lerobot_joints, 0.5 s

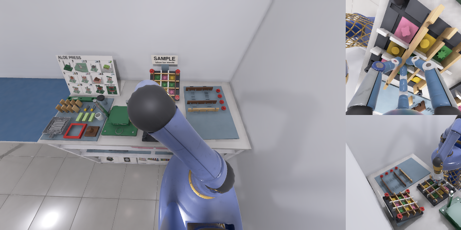R joints -73 35 -46 116 37 49 5, 367 239 79, -9 0 -100, 100 -1 -9, 10, tips 0 -12 148, 12 7 147, -12 7 147. Torso joints 523. Base. Head 1 57. Camera 10 153 734, 54 1 -84, 2 -100 0
{"j1.pos": -72.8, "j2.pos": 35.3, "j3.pos": -45.6, "j4.pos": 116.2, "j5.pos": 37.1, "j6.pos": 49.0, "j7.pos": 4.7, "grip.pos": 7, "thumb_x.pos": 0.0, "thumb_y.pos": -11.6, "thumb_z.pos": 148.1, "index_x.pos": 11.8, "index_y.pos": 7.1, "index_z.pos": 146.9, "middle_x.pos": -11.9, "middle_y.pos": 7.0, "middle_z.pos": 146.6, "t1.pos": 523.3, "forward.pos": 0.0, "left.pos": 0.0, "turn_left.pos": 0.0, "pan.pos": 1.4, "tilt.pos": 57.0}

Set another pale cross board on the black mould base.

{"j1.pos": -71.7, "j2.pos": 36.5, "j3.pos": -44.3, "j4.pos": 116.6, "j5.pos": 38.4, "j6.pos": 47.5, "j7.pos": 3.6, "grip.pos": 0, "thumb_x.pos": 0.0, "thumb_y.pos": 2.1, "thumb_z.pos": 140.9, "index_x.pos": 6.6, "index_y.pos": -4.2, "index_z.pos": 141.9, "middle_x.pos": -6.7, "middle_y.pos": -4.2, "middle_z.pos": 141.6, "t1.pos": 523.3, "forward.pos": 0.1, "left.pos": -0.1, "turn_left.pos": 0.0, "pan.pos": 1.4, "tilt.pos": 57.0}
